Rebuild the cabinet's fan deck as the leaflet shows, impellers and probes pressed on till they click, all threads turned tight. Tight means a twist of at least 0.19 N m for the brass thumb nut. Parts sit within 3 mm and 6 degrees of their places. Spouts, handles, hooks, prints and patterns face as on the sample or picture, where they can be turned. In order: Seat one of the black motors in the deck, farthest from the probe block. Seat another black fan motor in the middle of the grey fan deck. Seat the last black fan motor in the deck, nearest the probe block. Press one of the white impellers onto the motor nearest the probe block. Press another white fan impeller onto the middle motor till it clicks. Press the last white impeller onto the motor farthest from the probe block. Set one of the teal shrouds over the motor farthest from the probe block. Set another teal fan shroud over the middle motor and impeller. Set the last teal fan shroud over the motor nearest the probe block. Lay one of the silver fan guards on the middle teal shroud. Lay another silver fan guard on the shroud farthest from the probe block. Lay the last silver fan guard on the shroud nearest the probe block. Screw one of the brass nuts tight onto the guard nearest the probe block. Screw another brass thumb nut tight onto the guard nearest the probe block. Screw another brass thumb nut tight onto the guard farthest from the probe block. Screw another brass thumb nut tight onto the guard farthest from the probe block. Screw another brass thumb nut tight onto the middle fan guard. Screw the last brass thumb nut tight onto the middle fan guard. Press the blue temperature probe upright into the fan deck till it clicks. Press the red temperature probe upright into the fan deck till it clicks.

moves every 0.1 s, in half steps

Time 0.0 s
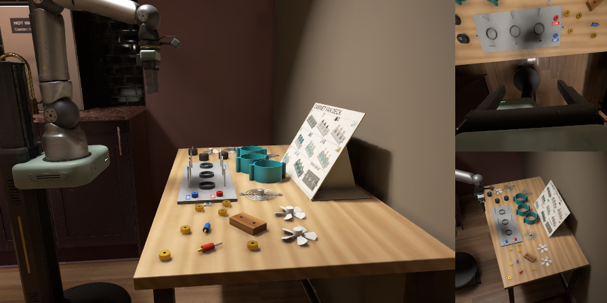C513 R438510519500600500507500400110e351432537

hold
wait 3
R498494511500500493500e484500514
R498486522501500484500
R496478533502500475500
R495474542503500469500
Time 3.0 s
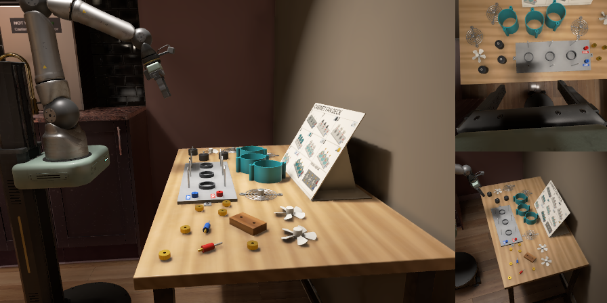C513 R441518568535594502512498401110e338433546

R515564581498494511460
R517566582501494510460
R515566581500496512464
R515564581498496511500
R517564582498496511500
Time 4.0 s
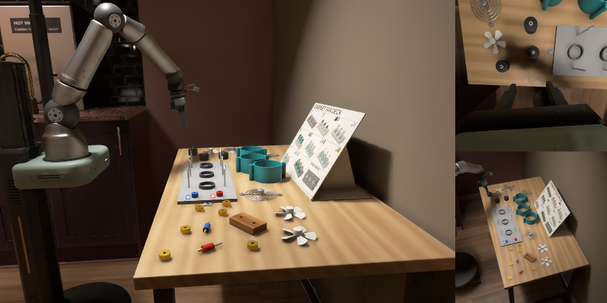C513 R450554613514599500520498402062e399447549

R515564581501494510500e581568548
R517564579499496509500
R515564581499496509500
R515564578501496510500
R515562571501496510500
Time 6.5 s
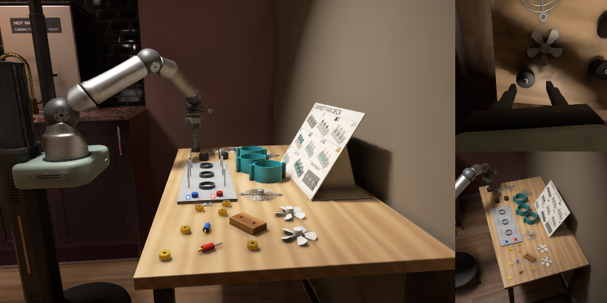C513 R456579653499600500526501403062e421481579

R501518522498498499500e504524517
R500532519e508530517
R501540510
R501536503
R499528502
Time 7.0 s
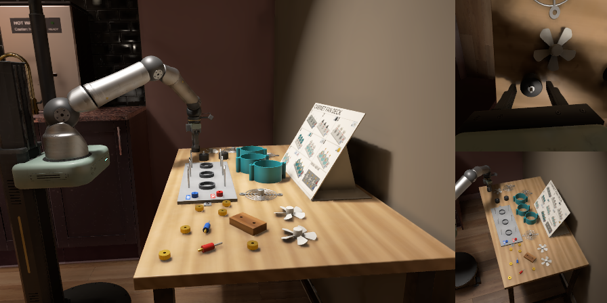C513 R456587656500600500527500404062e423488583

R500516500
R500508500
R500502500
hold
R500500500500500500460
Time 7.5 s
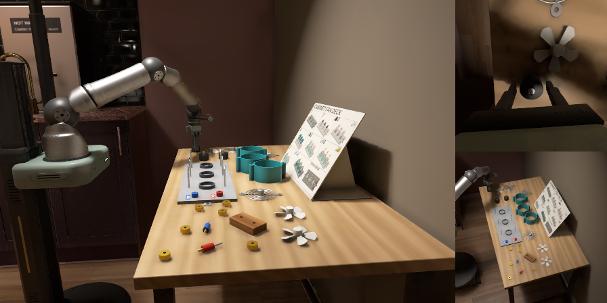C513 R456589657500600500527500404062e423489583

R500500500500500500460
R500500500501500498460
R500500500501500498490
R500500500500500500490
R500500500500500500490
R500500500500500500500
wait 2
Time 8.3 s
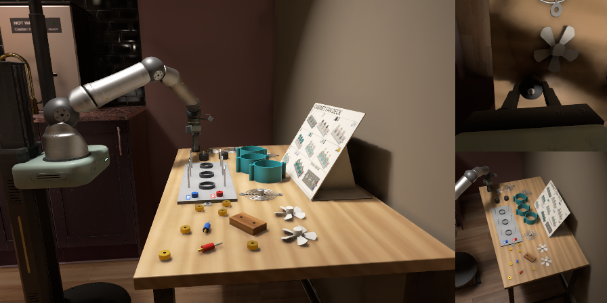C513 R456589657500600500527500404045e423488583

hold
hold
R502476497
R503454488
R508442460
R515446431
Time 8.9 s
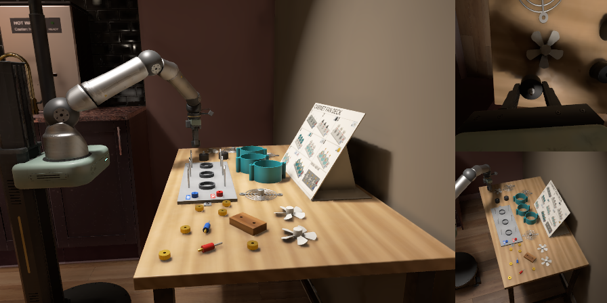C513 R457580650501600500527500404045e422482579

R521460410
R522478401e506460423
R523486399
R523486399
R522488398
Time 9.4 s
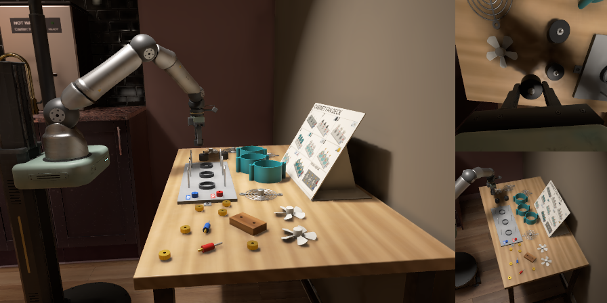C513 R464574623501600500527500404045e422470559

R522488398
R522488398
R523488399e492480434
R524488397e490484433
R523488399e487484438
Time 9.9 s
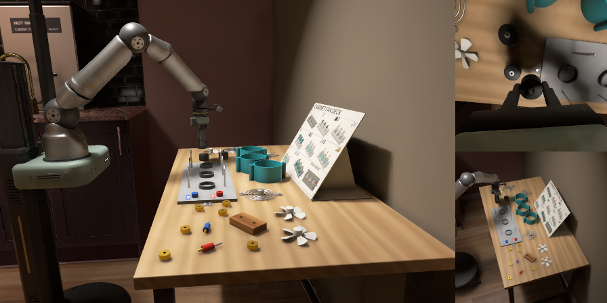C513 R470571595500600500527500404045e419463540

R522490398e487486442
R522498401e489492446
R519524413e502506456
R516546430
R509550459
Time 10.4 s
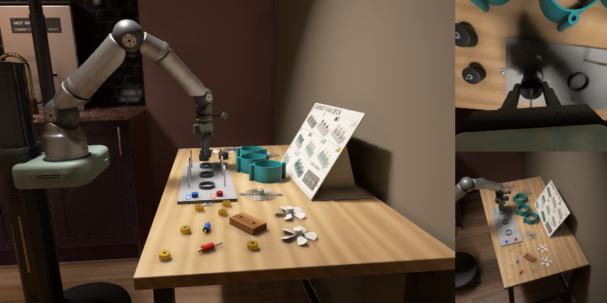C513 R475576573500600500527500404045e419463527

R504542486
R500524500
R499510502
hold
hold
hold
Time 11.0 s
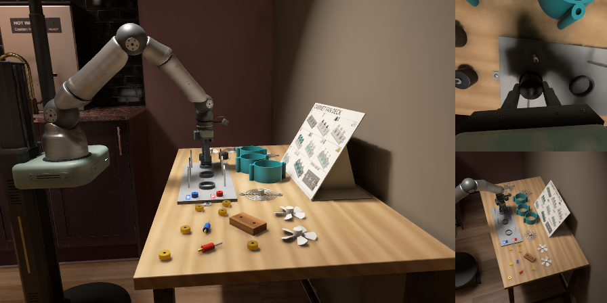C513 R476582571500600500527500404045e421466527

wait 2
R500500500
R500502500
R500506500
R500508500
R500510500
R500510500
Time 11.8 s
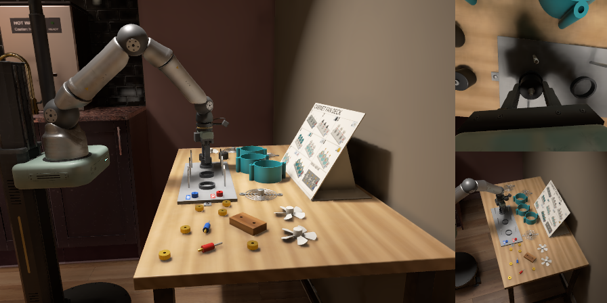C513 R476584571500600500527500404045e422467527

R500510500
R500510500
R500508500
hold
hold
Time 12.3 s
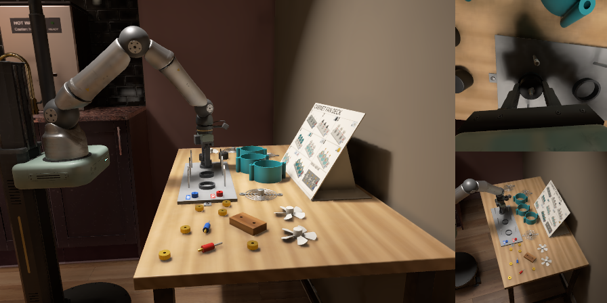C513 R476586571500600500527500404045e423468528

R500500500500500500513
hold
hold
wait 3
R500478500
R500456504
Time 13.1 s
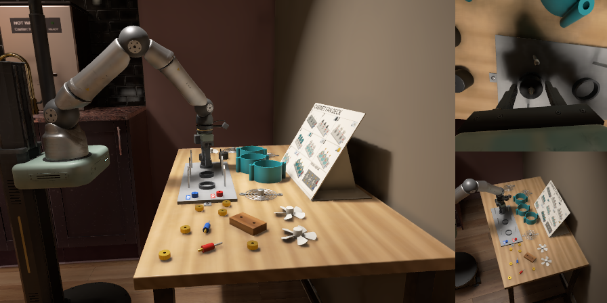C513 R476584571500600500527500404058e422467527

R496438521
R494436543499500502503e483478513
R491458570
R490488588
R489506597
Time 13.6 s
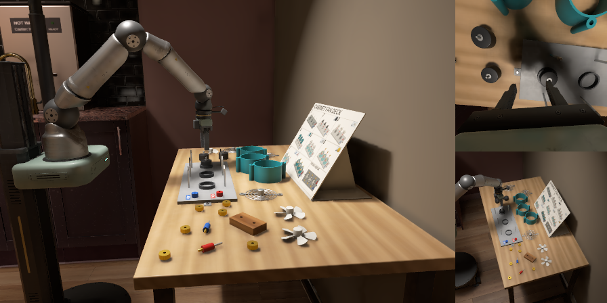C513 R474572585500600499527499404061e419463534

R487512596
R489516592502502501500
R489518585e519528549
R492520561e515524536
R497520536e509518522
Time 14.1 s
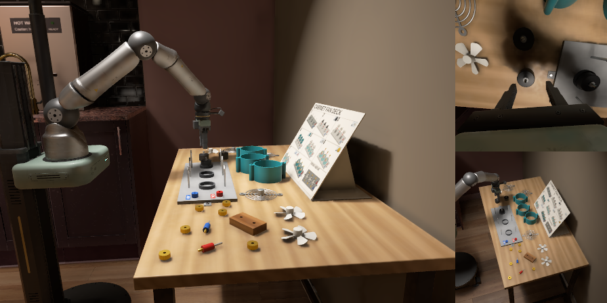C513 R471577609499600500526500403061e424469549

R498512515501500498500
R500504504
hold
hold
hold
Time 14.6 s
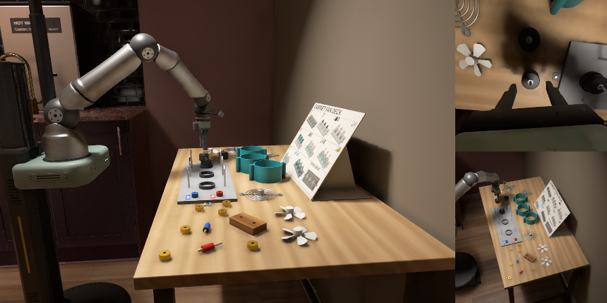C513 R471578611500600500526500403061e425471550

R500520500
R499542502
R499548502
R499540502
R500524500
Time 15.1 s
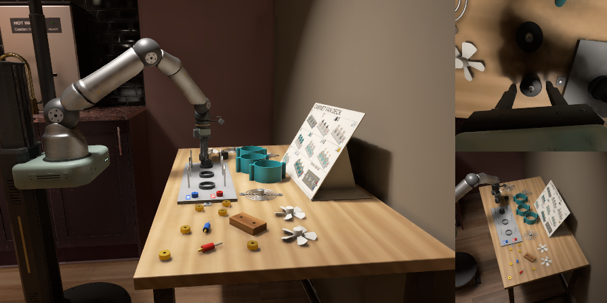C513 R470587611500600500526500403061e427475552

R500510500500498500500
hold
hold
R500500500500500500460
R500500500500500500460
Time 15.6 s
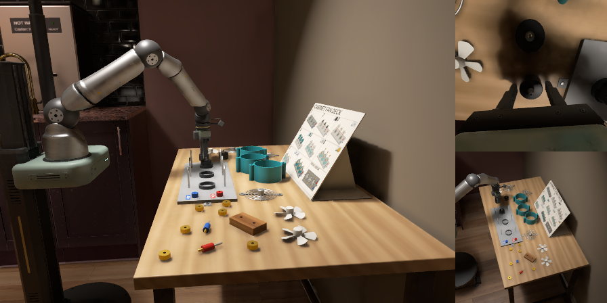C513 R470589611500600500527500404045e428476552

R500500500500500500460
R500500500500500500490
R500500500500500500490
R500500500500500500490
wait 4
R500476500
R500452496
R503430476500502500500
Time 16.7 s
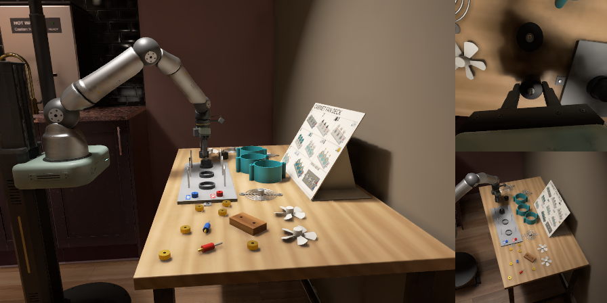C513 R470584610500600500527500404045e426473551

R506426452500504500500e474456455
R509442425500508500500e475460442
R507468405500508500500e476468440
R510486398500508500500e478474441
R511492396499508502500e481480443
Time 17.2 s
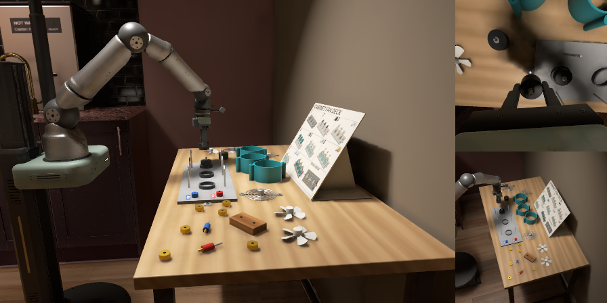C513 R472571592500600500522500402045e419462536

R511492396499508502500e480482445
R510494398500508500500e477484446
R511492396500508500500e478486448
R511494396500508500500e480490449
R511496396498508499500e480494449
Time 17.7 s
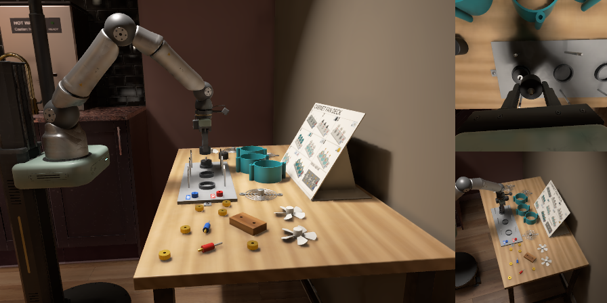C513 R476569561500600500513500401045e413459521

R509504399498508499500
R509528411500508500500
R507550429500506500500
R504552460
R501542487
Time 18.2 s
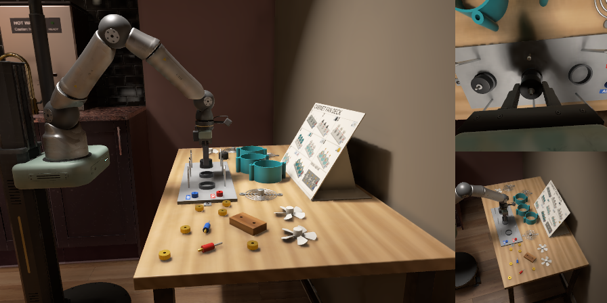C513 R478578539500600500507500400045e414462512

R500524500
R500510500
hold
hold
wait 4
R500500500
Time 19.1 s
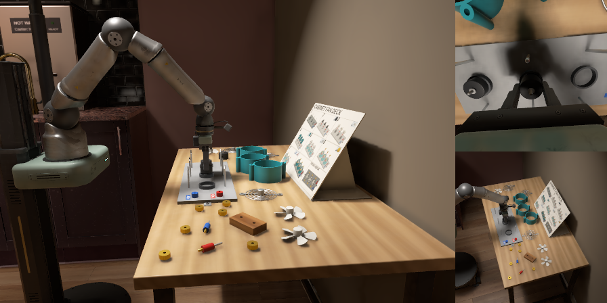C513 R478582539500600500508500400045e415464512

R500504500
R500508500
R500510500
R500510500
R500510500
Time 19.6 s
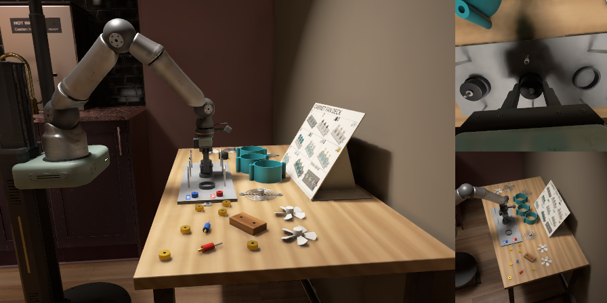C513 R478584539500600500508500400045e416465512

R500510500
R500506500
hold
hold
R500500500500500500513
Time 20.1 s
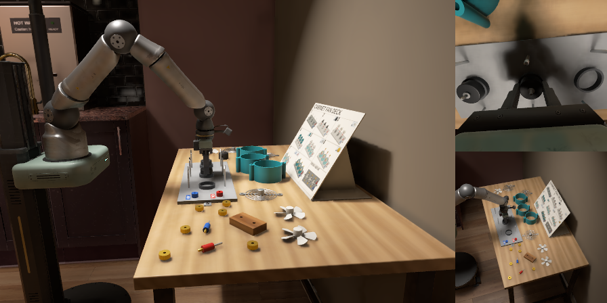C513 R478586539500600500508500400045e417466512

hold
hold
hold
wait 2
R500476500
R500452504
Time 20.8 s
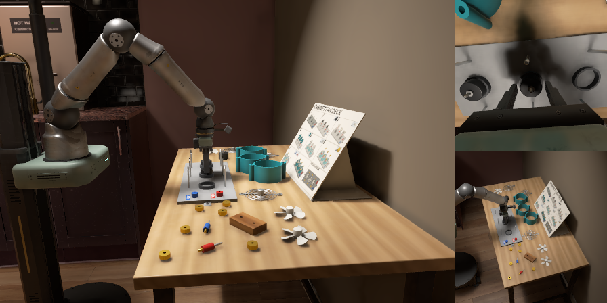C513 R478582539500600500507500400058e416465512

R503432521
R510426544e480476516
R515442571
R517464589
R520480600
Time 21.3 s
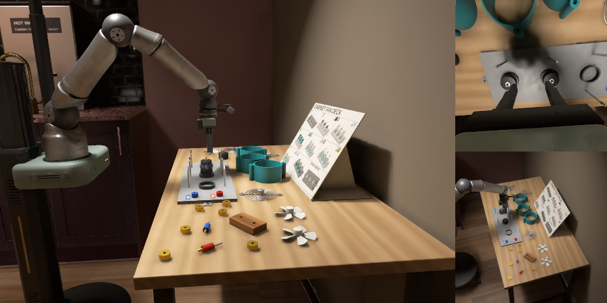C513 R481567557500600500508500400058e414460519

R522488601500502500503
R522490601
R522488601e530524550
R520488600
R520490600
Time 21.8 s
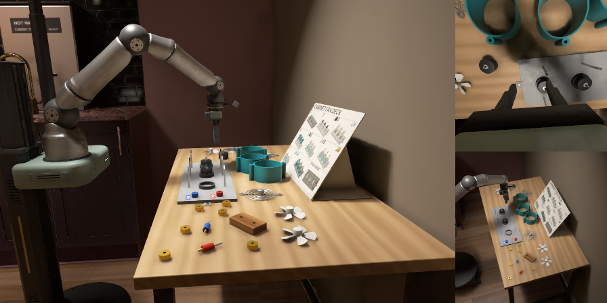C513 R487564585500600500507500400061e421465534

R521490603
R522490601
R521500598
R519514594
R516546569e527556548
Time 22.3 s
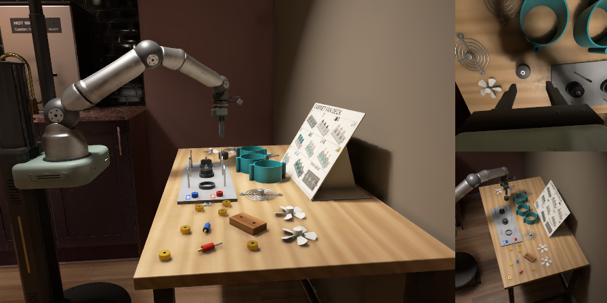C513 R492565612500600500507500400061e428476553

R508572543
R504568517
R501546506
R500522500
hold
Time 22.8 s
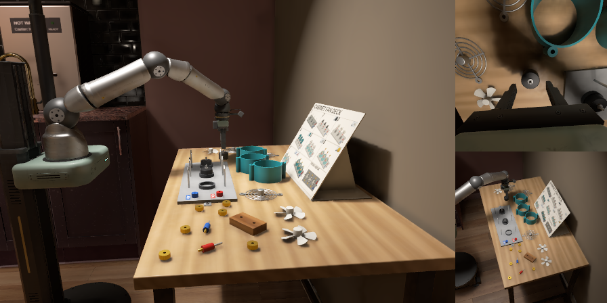C513 R493578615500600500507500400061e432485558

hold
hold
hold
R500522500
R500544500
R501548503
